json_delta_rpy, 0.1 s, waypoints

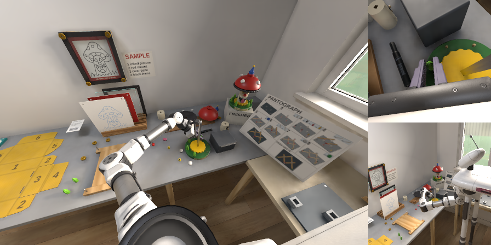R 723 -270 805, -19 -67 -72, -96 28 0, 16. Base. Head -16 43. Camera 250 -23 1416, 71 -20 -68, -27 -96 0

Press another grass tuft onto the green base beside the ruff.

{"arm": {"position": {"x": -0.9, "y": 0.3, "z": 2.1}, "rotation": {"roll": -0.4, "pitch": -0.2, "yaw": 0.0}, "grip": 0.23}, "base": {"forward": -0.1, "left": 0.0, "turn_left": 0.0}, "head": {"pan": 0.3, "tilt": 0.0}}
